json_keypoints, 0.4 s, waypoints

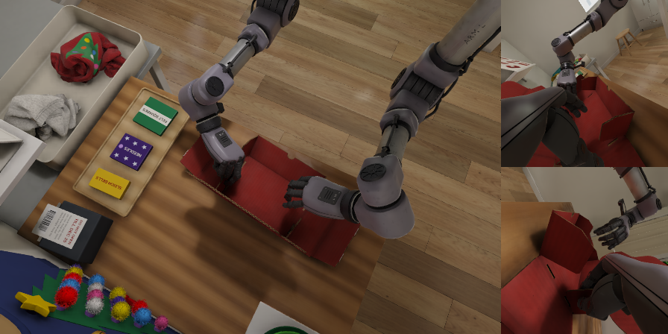R 470 -116 40, 60 18 -78, 0 97 23, 0, tips 12 40 123, 21 52 125, 5 54 126, -12 43 56, -28 40 51. L 424 101 97, 9 -14 -99, 5 99 -13, 78, tips 15 0 125, 25 -93 126, 5 -94 126, -15 -94 122, -38 -93 108. Base. Camera 656 105 890, -27 -20 -94, -53 85 -3
{"right": {"points": [398.2, -137.4, 133.6, 469.7, -125.3, 37.5, 469.8, -105.8, 42.1], "thumb": [12.4, 39.8, 123.3], "index": [20.9, 52.3, 125.3], "middle": [5.0, 53.5, 125.8], "ring": [-11.7, 42.5, 55.8], "little": [-27.8, 40.3, 50.8]}, "left": {"points": [412.8, 117.8, 214.9, 426.1, 149.8, 90.0, 421.5, 52.5, 103.2], "thumb": [14.8, 0.0, 124.7], "index": [24.7, -93.2, 125.6], "middle": [5.0, -93.5, 125.7], "ring": [-15.0, -93.8, 121.9], "little": [-37.7, -92.9, 107.6]}, "base": [0.0, 0.0, 0.000]}

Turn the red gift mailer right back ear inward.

{"right": {"points": [398.5, -137.3, 129.4, 469.2, -125.5, 32.7, 469.3, -106.0, 37.2], "thumb": [16.5, 49.8, 120.4], "index": [19.9, 46.1, 123.1], "middle": [5.0, 46.0, 122.3], "ring": [-11.6, 42.6, 55.7], "little": [-27.4, 39.5, 51.3]}, "left": {"points": [398.0, 124.9, 232.8, 416.7, 151.5, 107.3, 411.1, 55.1, 124.4], "thumb": [15.0, -0.6, 124.7], "index": [24.6, -92.8, 125.6], "middle": [5.0, -93.8, 125.7], "ring": [-14.9, -94.0, 121.9], "little": [-37.6, -93.1, 107.8]}, "base": [0.0, -0.1, 0.000]}
